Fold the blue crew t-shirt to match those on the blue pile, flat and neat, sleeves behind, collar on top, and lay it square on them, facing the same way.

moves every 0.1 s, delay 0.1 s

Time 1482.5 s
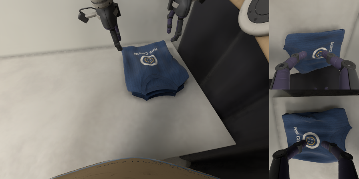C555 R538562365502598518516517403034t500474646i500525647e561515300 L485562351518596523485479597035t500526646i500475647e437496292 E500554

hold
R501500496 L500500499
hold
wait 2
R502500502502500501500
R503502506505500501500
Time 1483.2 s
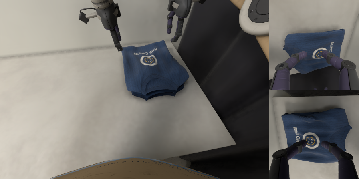C555 R539562365502598518516517403034t500474646i500525647e561515300 L485562351518596523485479597035t500526646i500475647e437497292 E500554

R504504509506500502500
R504504510506500502500
R505504511507500502500
R506504512508500502500
R506505513508499502500
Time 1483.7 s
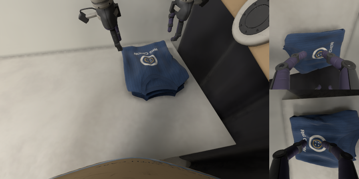C555 R541565372499596529515529405034t500474646i500525647e562521302 L485562351518596523485479597035t500526646i500475647e437496292 E500554

R506506514509499503500
R505506515509499503500
R506506516509500503500
R506506516510500503500
R506506517510499503500
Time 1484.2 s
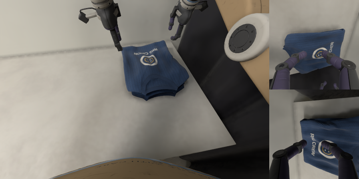C555 R544568382494590543514543411034t500474646i500525647e566531303 L485562351518596523485479597035t500526646i500475647e437496292 E500554

R506508517510499503500
R504510516510500503500
R503511516510500502500
R502510516510499502500
R502510515510499502500
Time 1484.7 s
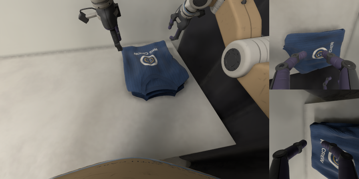C555 R546574392490581558513558420034t500474646i500525647e571543303 L485562351518596523485479597035t500526646i500475647e437496292 E500554

R503510515509500502500
R503509514509500502500
R503508514509499503500
R502508513508499503500
R502507512507500502500
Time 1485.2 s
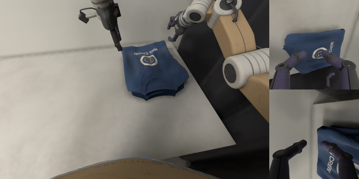C555 R548579401486571569511571430034t500474646i500525647e575551301 L485562351518596523485479597035t500526646i500475647e437496292 E500554

R502507510506500501500
R501505508506500501500
R501502504
hold
hold
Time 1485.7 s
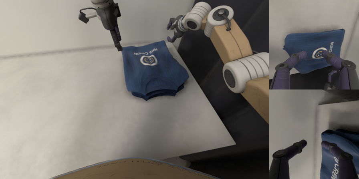C555 R548582406485565575510576436034t500474646i500525647e577554300 L485562351518596523485479597035t500526646i500475647e437496292 E500554

hold
hold
hold
R498498498
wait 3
R496501500
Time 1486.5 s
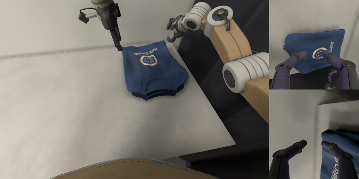C555 R548582406485564575510577436034t500474646i500525647e577554300 L485562351518596523485479597035t500526646i500475647e437496292 E500554

R493504503
R492506505501501499500
R491506505
R489507505500502499500
R488508505500502499500
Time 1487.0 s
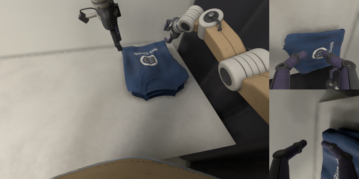C555 R545586410486564575510577437034t500474646i500525647e573552301 L485562351518596523485479597035t500526646i500475647e437496292 E500554

R492508503
R496508500
R498508498
R499508496
R500507496
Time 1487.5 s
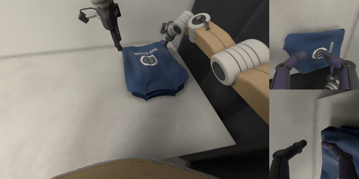C555 R542591412487564575510576436034t500474646i500525647e565547302 L485562351518596523485479597035t500526646i500475647e437496292 E500554

R501508496
R500507495
R500506495
R500506495
R500505495
